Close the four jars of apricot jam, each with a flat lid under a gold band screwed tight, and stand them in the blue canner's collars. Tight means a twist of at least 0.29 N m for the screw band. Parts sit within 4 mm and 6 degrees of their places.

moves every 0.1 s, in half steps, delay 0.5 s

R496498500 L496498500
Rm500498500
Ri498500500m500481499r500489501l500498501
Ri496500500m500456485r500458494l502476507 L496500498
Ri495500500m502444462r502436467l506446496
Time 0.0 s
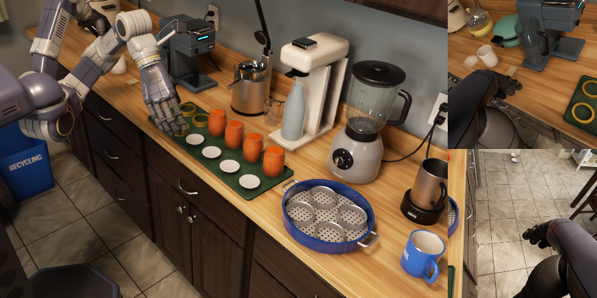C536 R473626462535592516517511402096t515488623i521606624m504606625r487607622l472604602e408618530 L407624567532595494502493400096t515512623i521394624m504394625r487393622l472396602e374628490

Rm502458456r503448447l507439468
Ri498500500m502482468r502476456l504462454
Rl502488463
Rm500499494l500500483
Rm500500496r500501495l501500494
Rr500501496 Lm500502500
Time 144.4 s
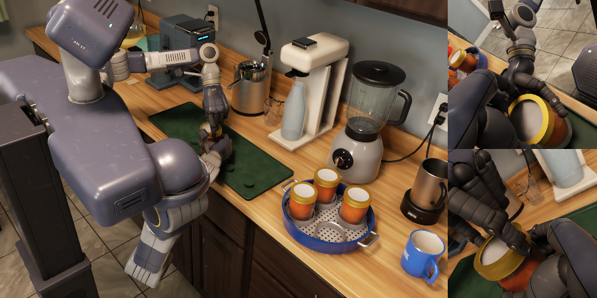C536 R492690523457531585589500545063t516508624i521585626m504586625r487587622l473582609e457694398 L492676522500600500490500600046t515495625i515412626m506455563r490458556l478458551e419628538

Lt500501500i500499500r500501500
Lt500502500i500497500r500501500
Lt500502500i500496500
Lt500503500i500495500m500500501
Rt499533495l500499500 L500498498t500506500i500495500m500501505r500502503l500500503
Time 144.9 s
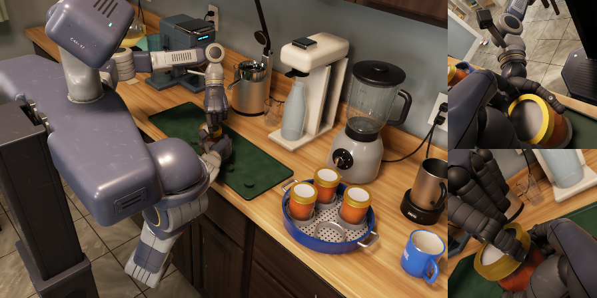C536 R492690523457531585589499545063t516508624i521586626m504586625r487587622l473582609e457694398 L492676522500600500494500600047t515495625i515412626m506455563r490457556l478458551e420628538

Lt500504500i501496500m500501506r500501506l500501504
Lm500500506r500501505l501503506
Li500499500m500500506l500502503
Rt499534494i500482498 L498498498500496500500m500501505r500500502
L498496498500482500500m500501504r500500502l500500502
L500494498502464502500
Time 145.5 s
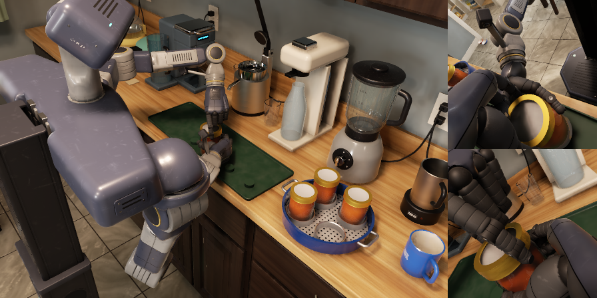C536 R492690523457531585589500545063t516508624i521586626m504586625r487587622l473583609e457694399 L492676522500600500494500600057t515502625i515405626m506455565r490459558l478458552e420628538

L500494498502432502500r500500502e436502502
L500496496502406500500r500500502l501500501e407498499
L498498496502396498500r500500502e401490493
L498498496500396498500e415474490
L500496496500406498500r500500501l500501501
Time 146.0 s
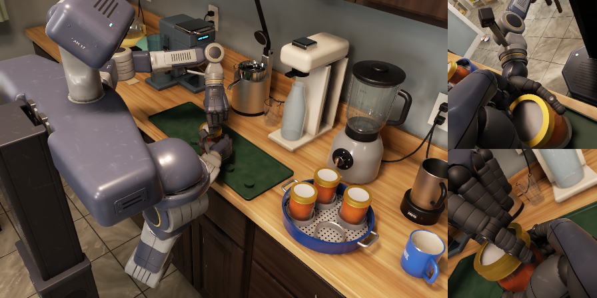C536 R492690523457531585589500545063t516507624i522585625m504586625r487587622l473583609e457694399 L492676522499600500484500599058t515503625i515403626m506457574r490460563l478460557e416628538

L502496498502414498500e457428488
L502498498502422498500e479410488
L500498496500430498500e493428489
L497498494500434498500e502474496
L498500496500430500500e509522507
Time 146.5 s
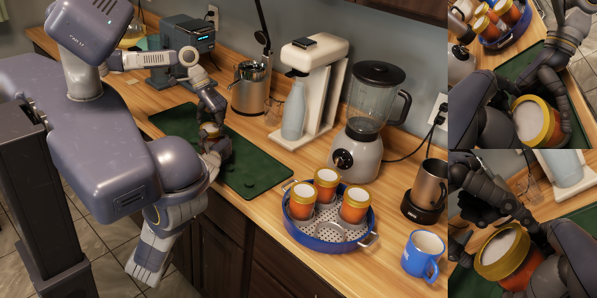C536 R492690523457531585589500545063t516508624i522585625m504586625r487587622l473583609e457693399 L492676522498600501413498550058t515503625i515403626m506456574r490460565l479460559e394623536

L500500498500424500500e529554513
L502498498502420500500e550568517
L502496498502410500500
L502498498502400500500
L500502498502394500500e621484503
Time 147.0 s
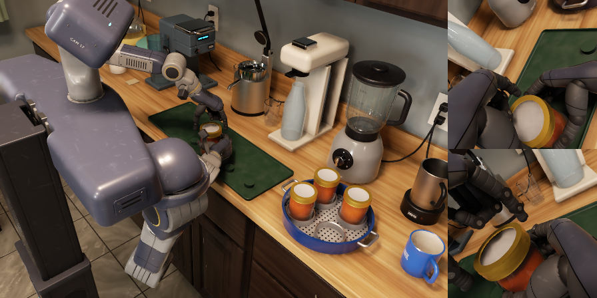C536 R492690523457531585589500545063t515507624i522585625m504586625r487587622l473583609e457693399 L492675522499600501402499482058t515503625i515403626m506456574r490460566l479461560e392611535

L500502498502392502500e626474492
L500502496502394504500e625456478
L498502496502394504500e613434465
L498500498502394502500e596420455
L498498496500392502500e582428450
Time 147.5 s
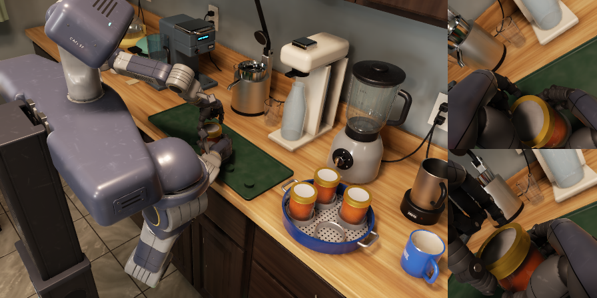C536 R492690523457531585589500545063t515507624i522585625m504586625r487587622l473583609e457693399 L492675522500600500448500414058t515503625i515403626m506456574r490460566l479461560e413618538

L500496496500392500500e568450453
L500498498502396500500e555470461
L500498498500428500500e534484475
L500498498500470500500
hold
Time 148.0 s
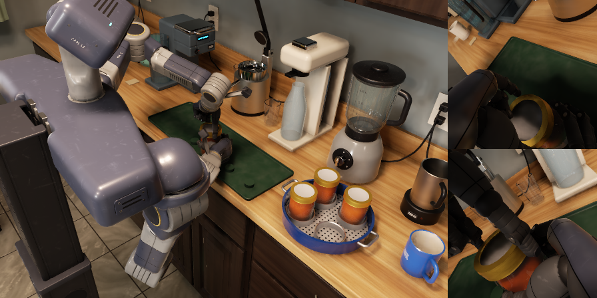C536 R492690523457531585589500545063t515507624i522585625m504586625r487587622l473583609e457693399 L492676522499600501545501411058t515503625i515403626m506456574r490460566l479461560e441602529

hold
L500498496
hold
hold
hold
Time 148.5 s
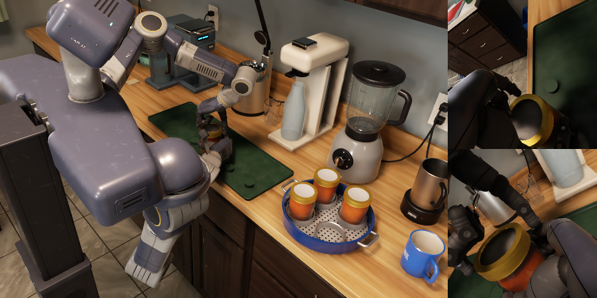C536 R492690523457531585589500545063t515507624i522585625m504586625r487587622l473583609e457693399 L492676522499600501590501456058t515503625i515403626m506456574r490460566l479461560e448597524

hold
Lt500495500i500505500
L498500498498500498500t500489500i500511500
Lt499489500i500511500
L498498498500508500500t499497500i500502500
L498498496500546500500t500492501i501507501m500500498r500500498l500499498
L498500496500588500500t500485500i501514500m500500497r500500497l501500497
L498500496500606500500t500482500i502517500m500500497l501499497e450498525
